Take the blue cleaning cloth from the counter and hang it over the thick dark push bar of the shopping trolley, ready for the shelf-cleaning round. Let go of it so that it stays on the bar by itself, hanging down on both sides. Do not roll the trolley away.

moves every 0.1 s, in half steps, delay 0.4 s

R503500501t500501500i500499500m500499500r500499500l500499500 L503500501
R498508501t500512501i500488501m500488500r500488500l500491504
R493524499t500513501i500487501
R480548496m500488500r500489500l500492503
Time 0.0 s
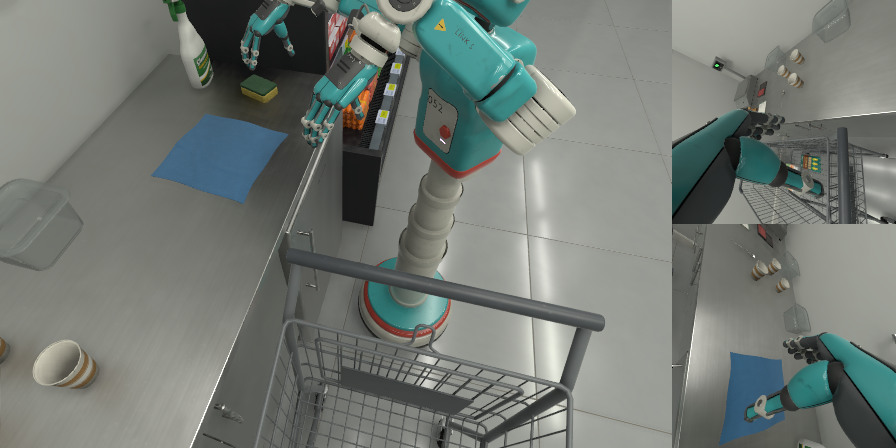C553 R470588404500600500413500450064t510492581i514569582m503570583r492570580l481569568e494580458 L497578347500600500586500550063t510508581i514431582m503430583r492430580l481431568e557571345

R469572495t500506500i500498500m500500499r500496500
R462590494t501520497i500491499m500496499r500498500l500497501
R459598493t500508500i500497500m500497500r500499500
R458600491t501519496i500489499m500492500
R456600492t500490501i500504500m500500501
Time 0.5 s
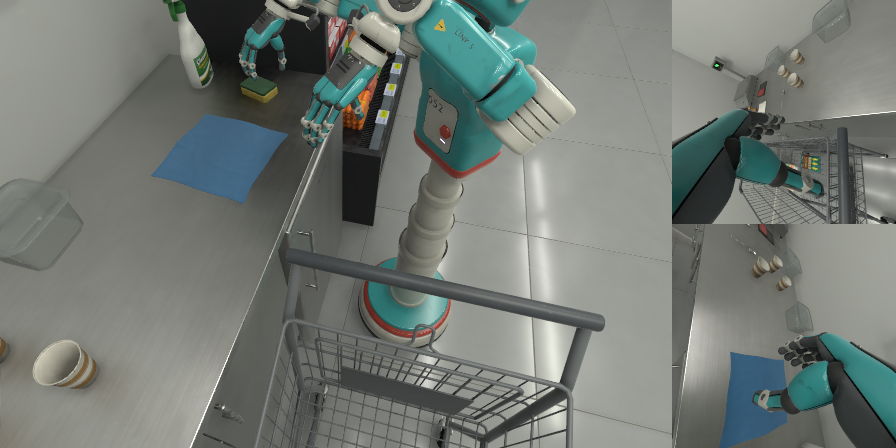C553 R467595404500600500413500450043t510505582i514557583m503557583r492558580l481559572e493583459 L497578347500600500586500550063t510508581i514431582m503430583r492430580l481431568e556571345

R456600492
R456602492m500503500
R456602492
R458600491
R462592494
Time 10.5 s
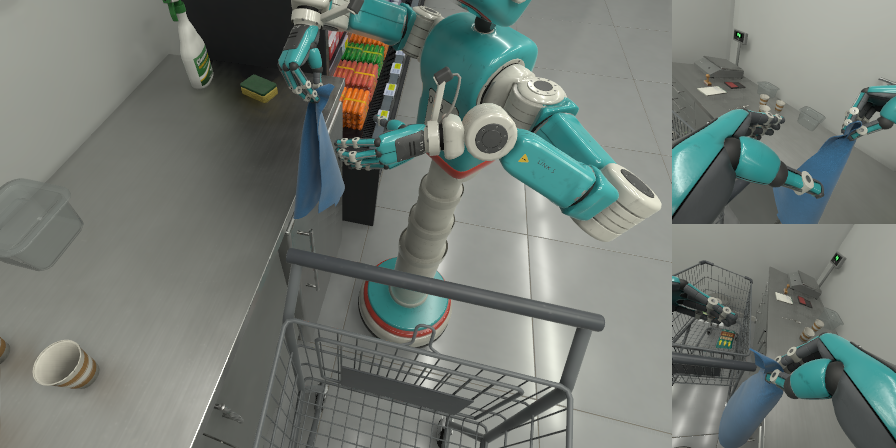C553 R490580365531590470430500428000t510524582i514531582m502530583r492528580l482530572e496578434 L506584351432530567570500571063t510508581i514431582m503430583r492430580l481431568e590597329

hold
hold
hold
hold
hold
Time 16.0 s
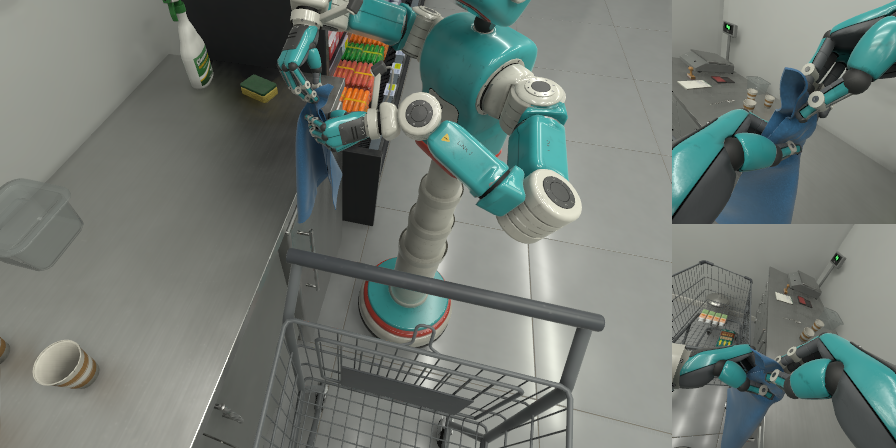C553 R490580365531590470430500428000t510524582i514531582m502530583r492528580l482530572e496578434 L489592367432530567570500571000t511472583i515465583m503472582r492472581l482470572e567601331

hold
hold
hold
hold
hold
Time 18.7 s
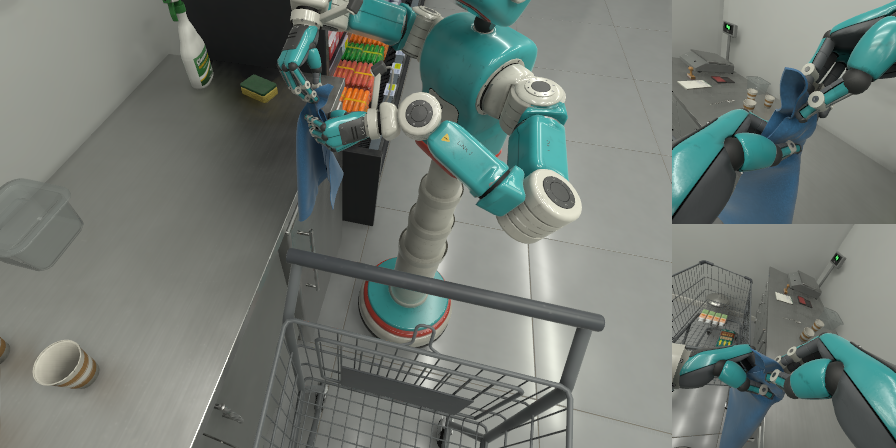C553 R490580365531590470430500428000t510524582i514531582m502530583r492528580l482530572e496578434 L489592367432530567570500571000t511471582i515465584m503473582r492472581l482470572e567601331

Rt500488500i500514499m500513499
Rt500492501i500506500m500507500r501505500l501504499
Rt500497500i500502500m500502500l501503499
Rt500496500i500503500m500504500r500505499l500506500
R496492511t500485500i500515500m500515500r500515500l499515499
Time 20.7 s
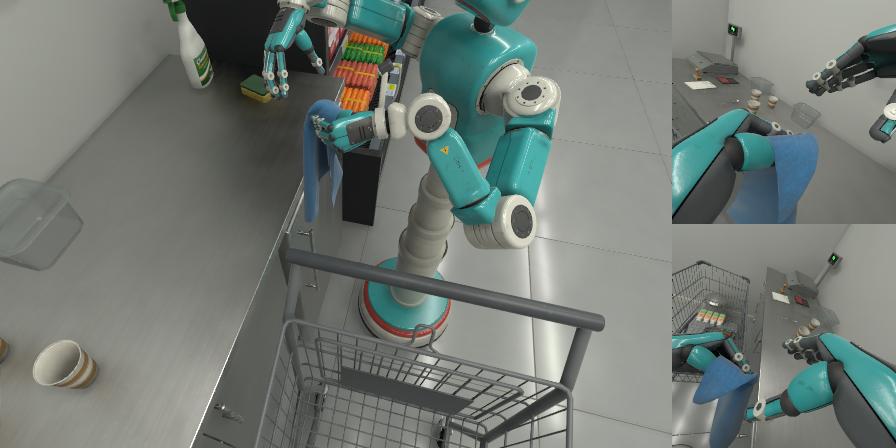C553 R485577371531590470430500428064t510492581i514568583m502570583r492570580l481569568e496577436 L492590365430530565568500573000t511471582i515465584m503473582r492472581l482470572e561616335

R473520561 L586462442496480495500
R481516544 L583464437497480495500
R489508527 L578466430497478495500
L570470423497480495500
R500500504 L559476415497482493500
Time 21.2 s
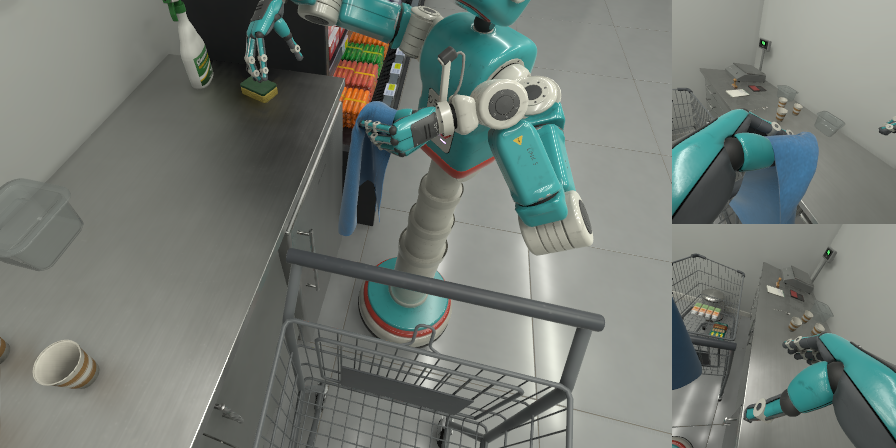C553 R476581387531590470430500428064t510492581i514568583m502570583r492570580l481569568e492583449 L511582351422535551555500584000t512471582i515465584m503473582r492472581l482470572e578609330

L547486407497484493500
L536492402497484493500
L523498399497486495500
L515502396497488495500
L512516399497490495500
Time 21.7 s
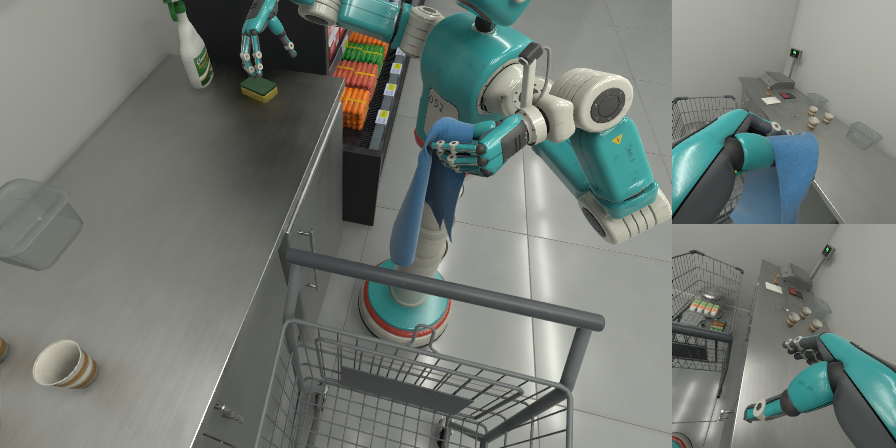C553 R473583392531590470430500428064t510492581i514568583m502570583r492570580l481569568e492585454 L529574330416541536539499592000t512471582i515464584m503473582r492472581l482470572e598602331

L512530408
L510552436
L504568467499504503500e514530507
L503580488501508506500e506558508
L504592498504510509500e494580511
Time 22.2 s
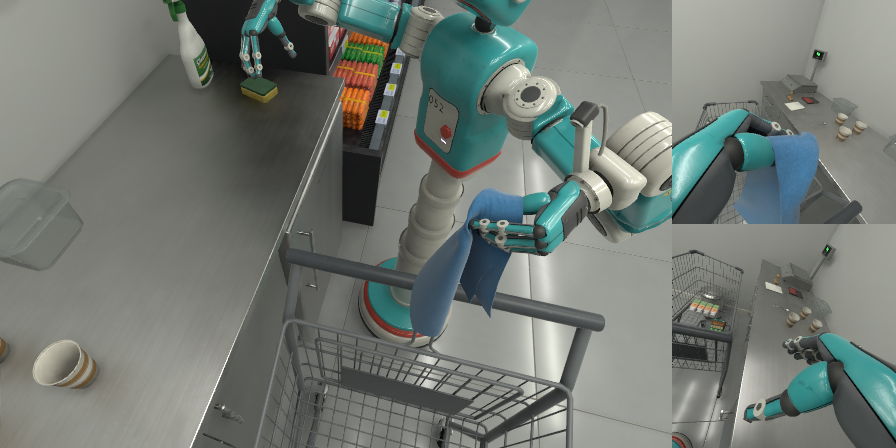C553 R473583392531590470430500428064t510492581i514568583m502570583r492570580l481569568e492585454 L534576302415545527529499596000t512471582i515464584m503473582r492472581l482470572e598601331

R501500502 L504600503504512509500
L504602505504512509500
L503602507505514511500
L503600507505514511500
L504592514502514510500
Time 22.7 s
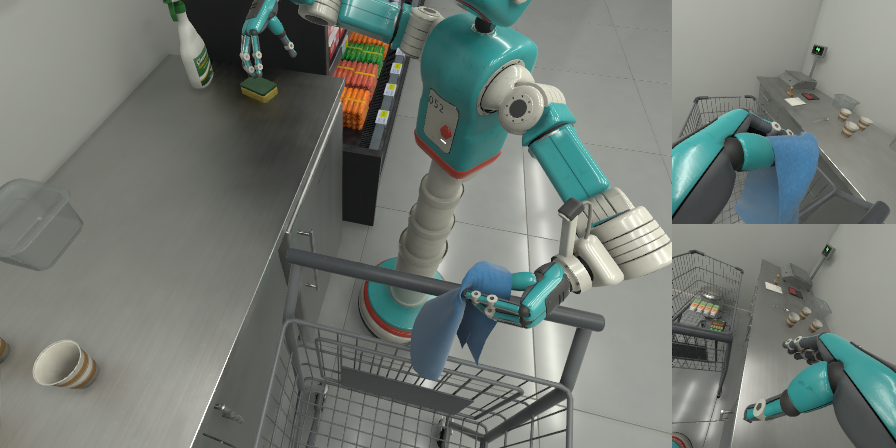C553 R473583392531590470430500428064t510492581i514568583m502570583r492570580l481569568e492585454 L534596294415541532535499594000t512471582i515464584m503473582r492472581l482470572e598613332

L506580526497516508500
L511560543494516505500
L516532559491516504500
L517512569488516503500
L519504573486516502500
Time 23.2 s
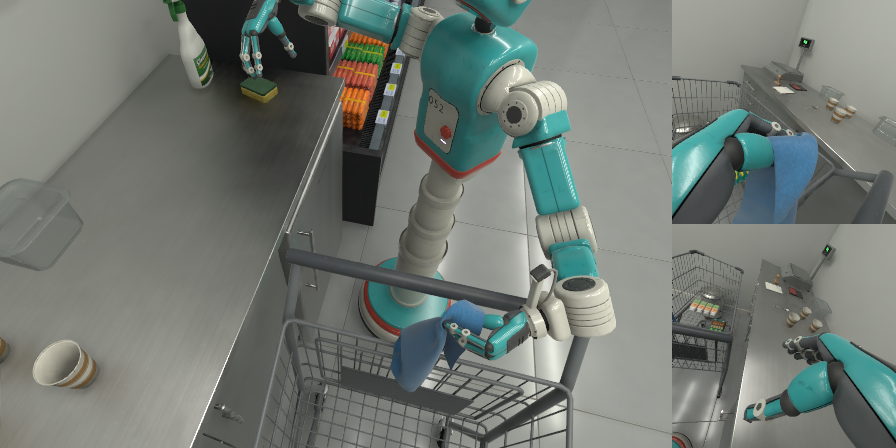C553 R473583392531590470430500428064t510492581i514568583m502570583r492570580l481569568e492585454 L535622296416532544547500588000t511471582i515464584m503473582r492472581l482470572e596631340

L520500575486516502500
L519498573486516502500t505465472
L519502573485512500500
L519506573483508501500
L518514567481500502500
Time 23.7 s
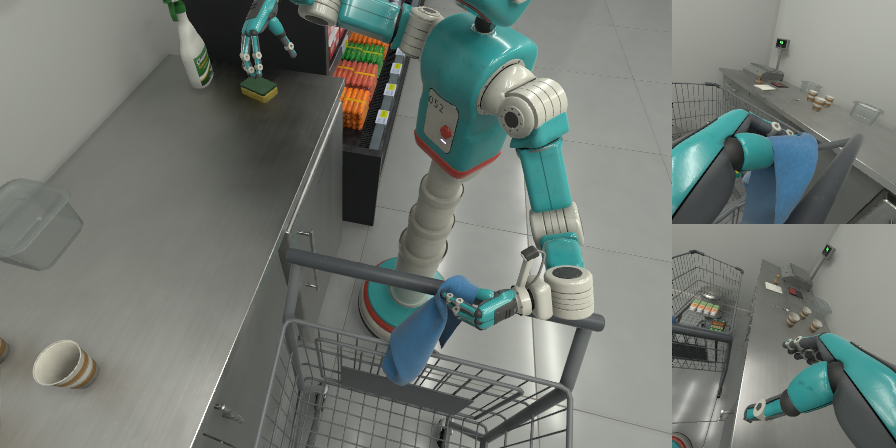C553 R473583392531590470430500428064t510492581i514568583m502570583r492570580l481569568e492585454 L539628312422534553559510580000t512471582i515464584m503473582r492472581l482470572e599641350

L516524557478488504500
L513530547478476504500
L511532537478472504500e504516589
L508534527477470502500e508506583
L508534521478470501500e507498576
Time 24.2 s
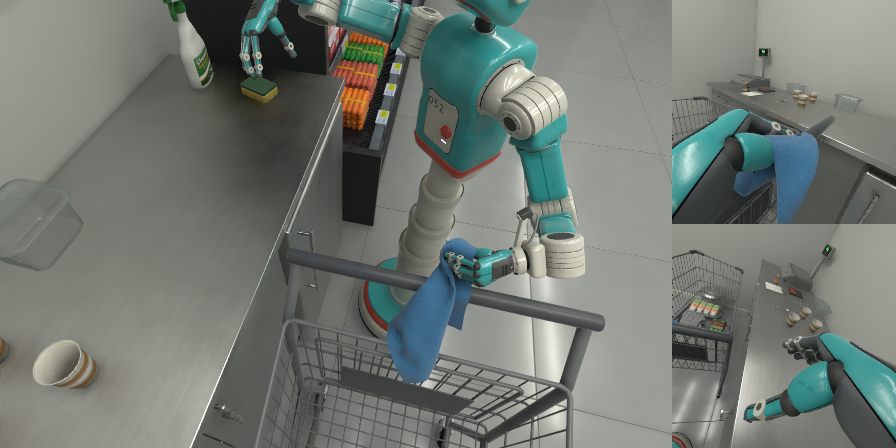C553 R473583392531590470430500428064t510492581i514568583m502570583r492570580l481569568e492585454 L544631330424541551562523575000t512471582i515464584m503473582r492472581l482470572e605646364

L505534515478470501500e504494569
L502534510478470499500e499492560
L503532505478470499500e499492549
L503530501479474499500e499492536
L502524499484480499500e501494522
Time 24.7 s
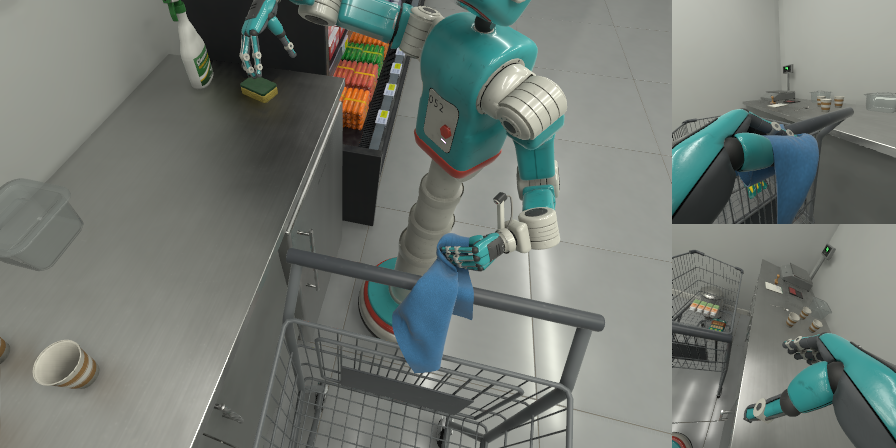C553 R473583392531590470430500428064t510492581i514568583m502570583r492570580l481569568e492585454 L546640337414546520541541582000t512471582i515464584m503473582r492472581l483470572e607649386

L502516499488486499500e504496509
Le504498503
L502502499
L502500499500500500500
L503500501
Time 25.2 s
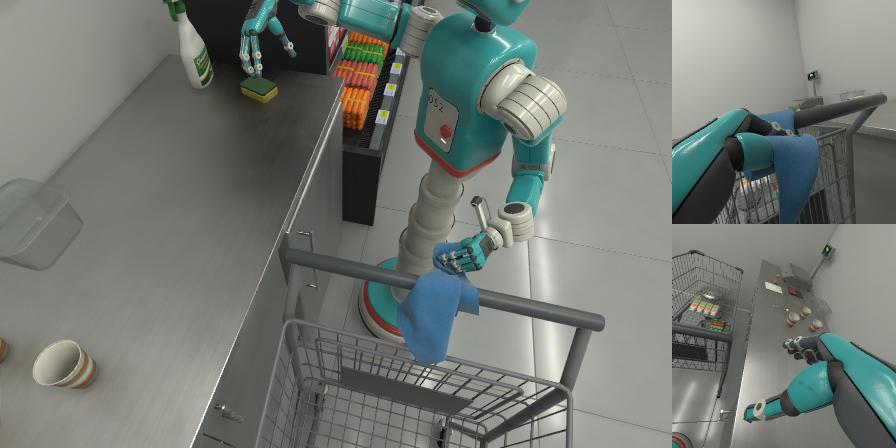C553 R473583392531590470430500428064t510492581i514568583m502570583r492570580l481569568e492585453 L546647337413548492523555580000t512470582i515464584m503473582r492472581l483470572e607647398

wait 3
R504498500 L504500498
R505498497
L504500498
hold
hold
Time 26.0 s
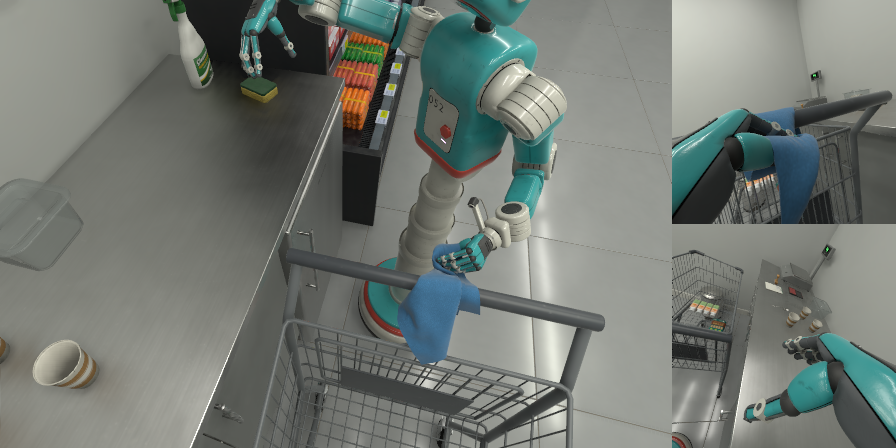C553 R473583392531590470430500428064t510492581i514568583m502570583r492570580l481569568e492585453 L546648337413548489521556580000t512470582i515464584m503473582r492472581l483470572e608647399

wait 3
Lt504468476i496522487m501506495r500498500l499498500
Lt501484490i498509495m500496499r499493500l496491501
Lt499508499i499494499m499484501r498482501l498485501
Lt498518501i499488499m499482502r499483500l500483500
Lt498521501i499488499m500483502r501486500l502487499
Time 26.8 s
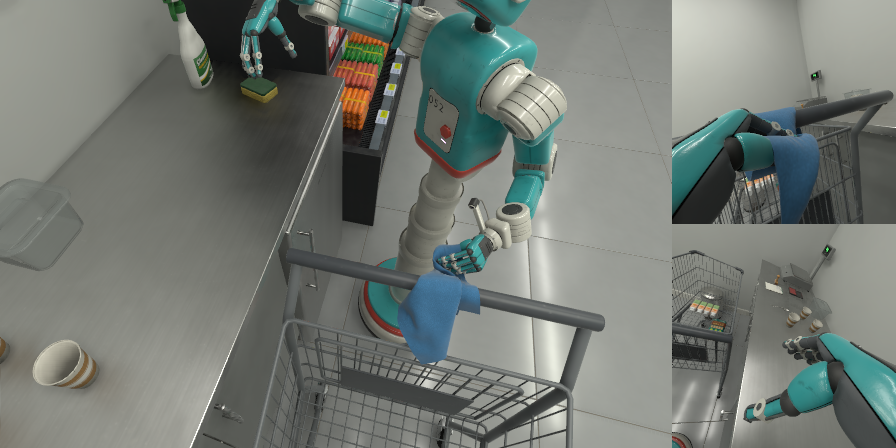C553 R473583392531590470430500428064t510492581i514568583m502570583r492570580l481569568e492585453 L546648336413548489521556580000t512470582i515464584m503473582r492472581l483470572e608647398

Lm501487501l501494499
Lt500505500i500497500m501495500l501497499
Lm500498500
L512500501t500508500i500491500m500491500r500490500l500490500e514494496
L528498503t500520499i500480499m500480500r500481500l499481496e533480495
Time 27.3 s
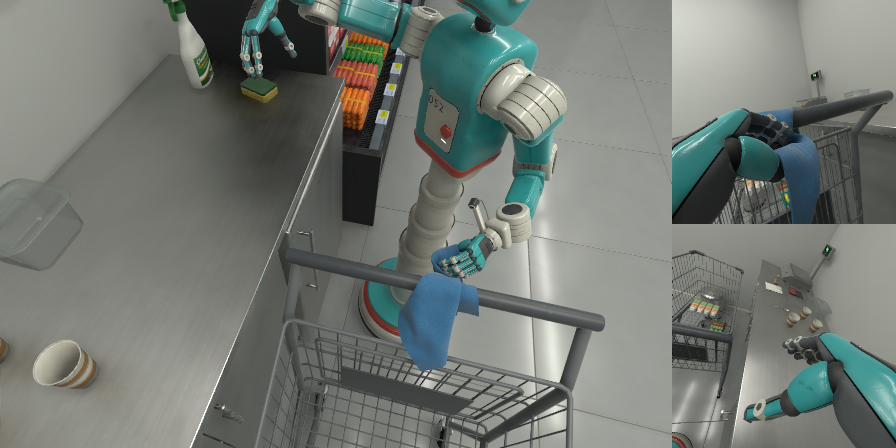C553 R473583392531590470430500428064t510492581i514568583m502570583r492570580l481569568e492585453 L546648336413548489521556580022t510485582i514452583m502455583r491454581l482452573e608647399

L544498504m500480500e544470499
L553496504r500486499l500491496e536470507
L558494506l500497498e528472518
L562490511e524468524
L568482513e524462528
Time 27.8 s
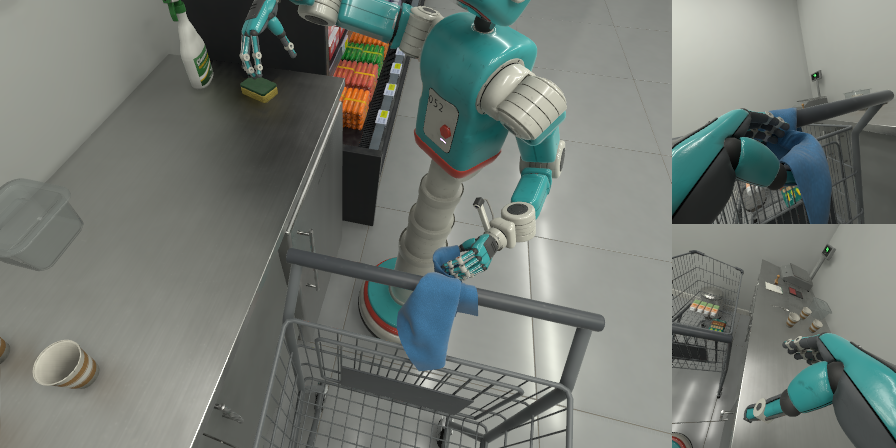C553 R473583392531590470430500428064t510492581i514568583m502570583r492570580l481569568e492585453 L549648336413548489521556580051t510499582i514438583m503439584r492440581l481437571e611645398

L572476517l500498499e525456530
L563476517e521460526
L544482510e514472516
L524490504e507486506
L510496502e503494501
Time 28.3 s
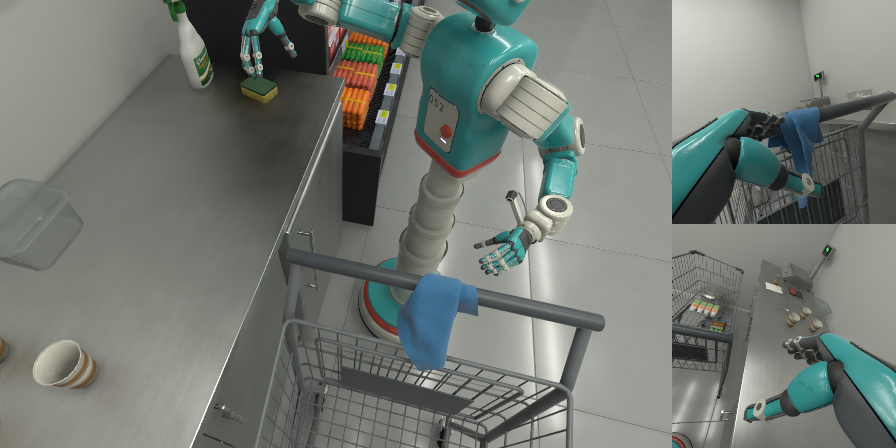C553 R473583392531590470430500428064t510492581i514568583m502570583r492570580l481569568e492585453 L565645339413548489521556580063t510508581i514431582m503430583r492430580l482434569e619636403

Le500500500
hold
hold
L503500501
hold
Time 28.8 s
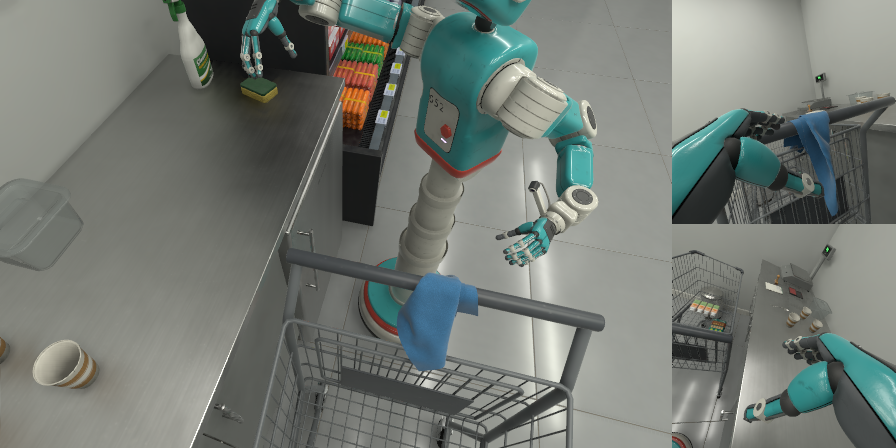C553 R473583392531590470430500428064t510492581i514568583m502570583r492570580l481569568e492585453 L573642341413548489521556580063t510508581i514431582m503430583r492430580l482432568e622629408

hold
hold
hold
hold
hold
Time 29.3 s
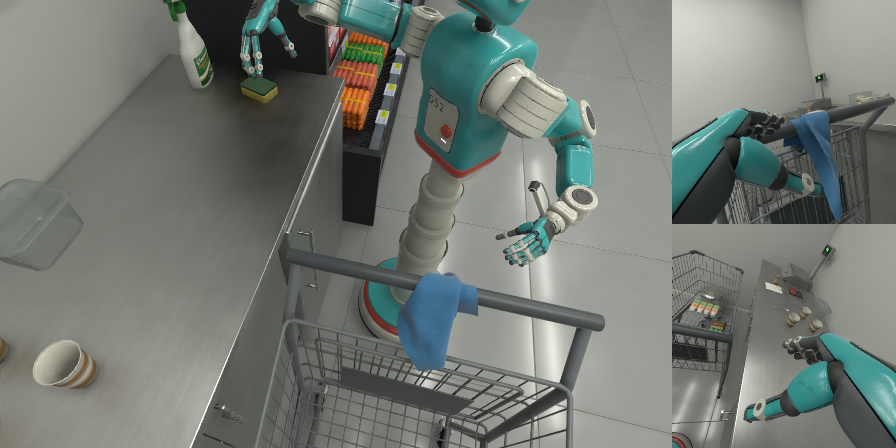C553 R473583392531590470430500428064t510492581i514568583m502570583r492570580l481569568e492585453 L573642341413548489521556580063t510508581i514431582m503430583r492430580l482432568e622630408

hold
hold
hold
hold
hold
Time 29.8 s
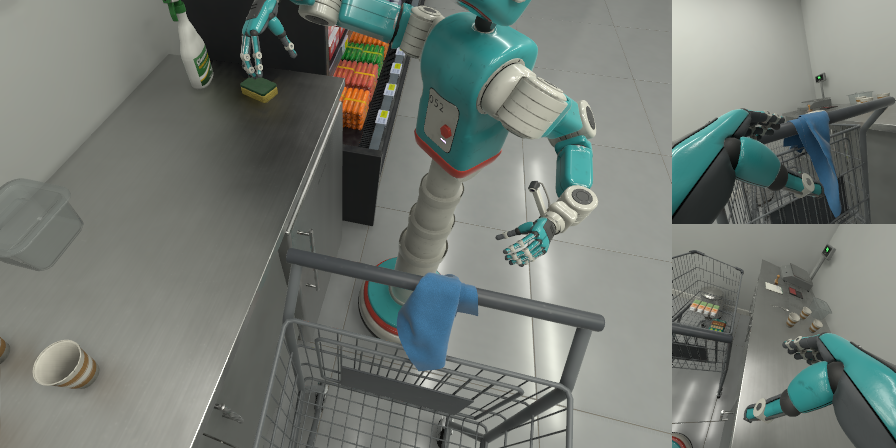C553 R473583392531590470430500428064t510492581i514568583m502570583r492570580l481569568e492585453 L573642341413548489521556580063t510508581i514431582m503430583r492430580l482432568e622630408

hold
hold
hold
hold
hold
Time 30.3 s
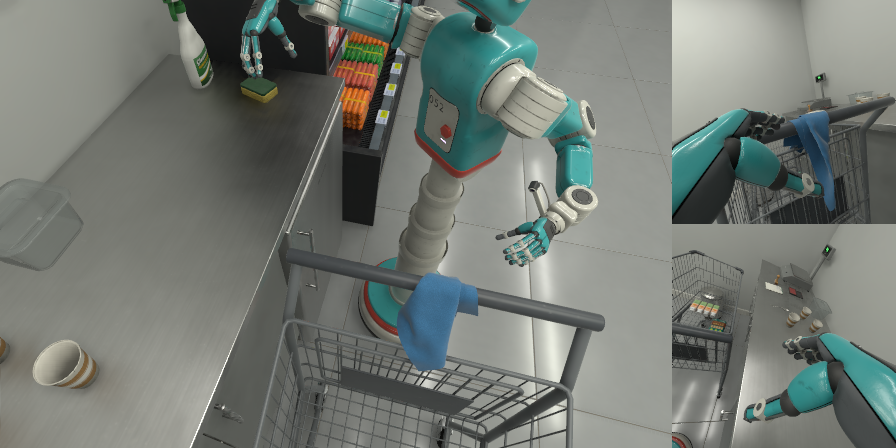C553 R473583392531590470430500428064t510492581i514568583m502570583r492570580l481569568e492585453 L573642341413548489521556580063t510508581i514431582m503430583r492430580l482432568e622630408

hold
hold
hold
hold
hold
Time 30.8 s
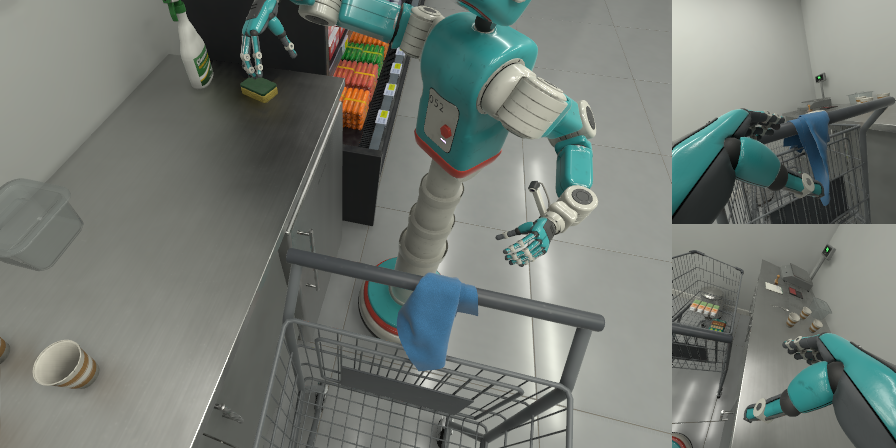C553 R473583392531590470430500428064t510492581i514568583m502570583r492570580l481569568e492585453 L573642341413548489521556580063t510508581i514431582m503430583r492430580l482432568e622630408

hold
hold
hold
hold
hold
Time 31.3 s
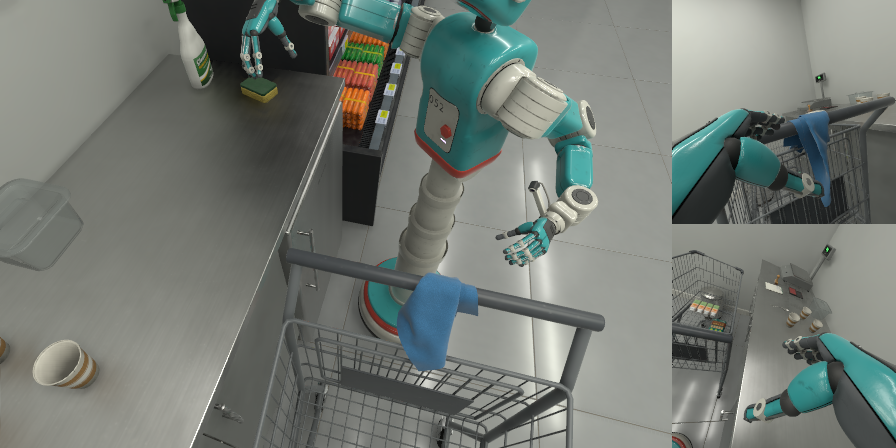C553 R473583392531590470430500428064t510492581i514568583m502570583r492570580l481569568e492585453 L573642341413548489521556580063t510508581i514431582m503430583r492430580l482432568e622630408

hold
hold
hold
hold
hold
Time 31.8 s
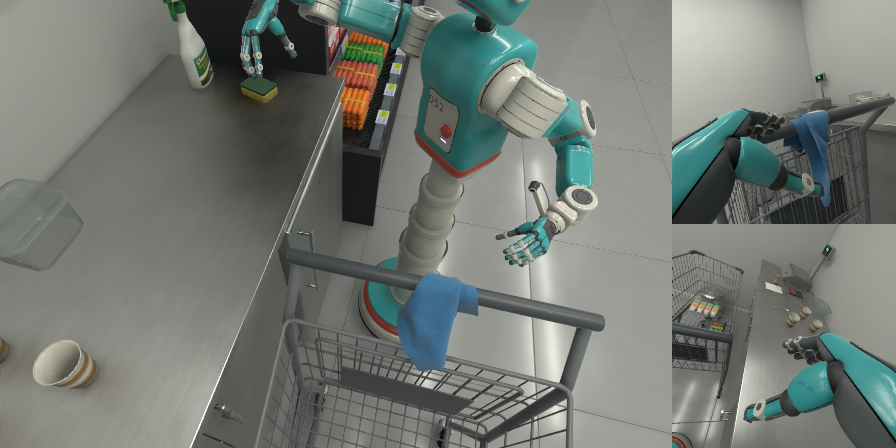C553 R473583392531590470430500428064t510492581i514568583m502570583r492570580l481569568e492585453 L573642341413548489521556580063t510508581i514431582m503430583r492430580l482432568e622630408

done
